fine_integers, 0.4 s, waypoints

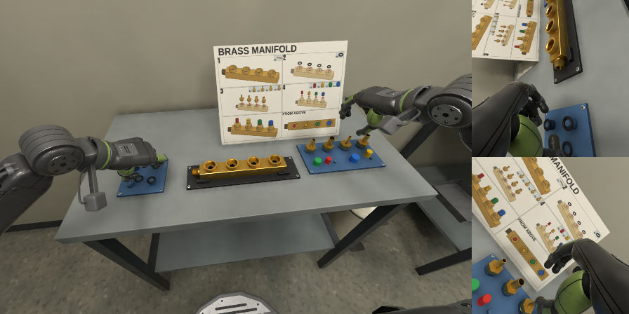R 479 -373 1025, 32 -11 -94, 92 28 28, 44, tips 15 17 124, 24 76 125, 6 77 125, -10 41 66, -21 39 60. L 451 188 935, 31 17 -94, -47 88 0, 21, tips 17 -22 106, 17 -72 108, 6 -44 74, -10 -40 66, -22 -39 60. Base. Head -7 47. Camera 100 -11 1346, 67 -8 -74, -12 -99 0
47898,-37280,102526,17061,22267,1521,4442,1500,1723,12386,2385,7642,12535,600,7688,12495,-992,4064,6639,-2142,3914,6007,45069,18765,93486,-6765,27093,1285,2134,1662,-2156,10628,1656,-7225,10780,607,-4355,7409,-994,-4024,6575,-2174,-3923,5962,0,0,0,-1221,8256

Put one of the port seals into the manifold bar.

47785,-37190,102629,17056,22263,1518,4501,1517,1717,12383,2380,7636,12538,647,7683,12507,-1013,4000,6644,-2079,3890,5968,45222,18744,89434,-6770,27093,1282,2194,1682,-2107,10599,1652,-7290,10772,608,-4342,7403,-1002,-4031,6508,-2156,-3923,5969,-7,-16,-1,-1232,8251
